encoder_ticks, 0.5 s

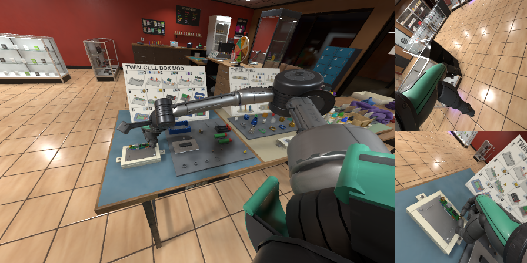R joints 121 58 -120 118 56 -58 75, 534 -195 35, 5 1 -100, 100 -4 5, 1, tips 17 35 106, 19 58 108, 6 44 67, -10 41 60, -22 41 54. L joints 109 68 -61 106 69 -112 58, 477 359 298, 0 0 -100, -85 -53 0, 96, tips 15 12 123, 21 -106 124, 4 -106 125, -13 -107 122, -28 -104 102. Torso joints 233. Base. Head -40 30. Camera 130 -59 400, 59 -56 -59, -64 -76 9
3422,2706,680,3393,2682,1384,2906,1,17,35,106,19,58,108,6,44,67,-10,41,60,-22,41,54,3290,2819,1358,3256,2830,779,2706,96,15,12,123,21,-106,124,4,-106,125,-13,-107,122,-28,-104,102,233,0,0,2048,1589,2389

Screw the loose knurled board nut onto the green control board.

3422,2706,680,3394,2681,1382,2907,0,8,38,106,27,55,108,6,44,70,-10,41,63,-21,41,56,3290,2821,1358,3256,2831,780,2705,96,15,12,123,21,-106,124,4,-106,125,-13,-107,122,-28,-104,102,233,0,0,2048,1590,2389
